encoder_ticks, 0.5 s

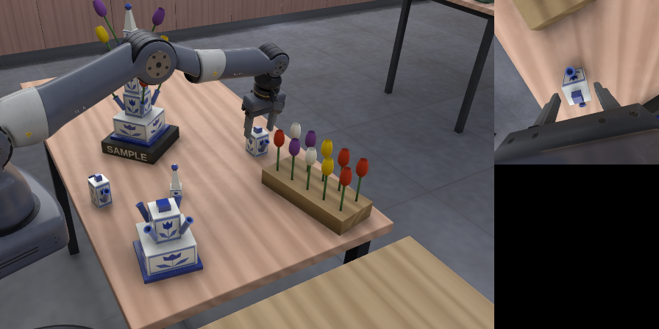R joints 9 81 17 10 82 -91, 745 -71 76, 4 17 -99, -99 16 -1, 67. Torso joints 527. Base. Camera -129 -887 759, 59 58 -56, 72 -70 3
2152,2967,2238,2162,2982,1012,67,527,0,0,2048

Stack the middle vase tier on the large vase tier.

2146,2995,2254,2163,2933,1009,55,527,0,0,2048
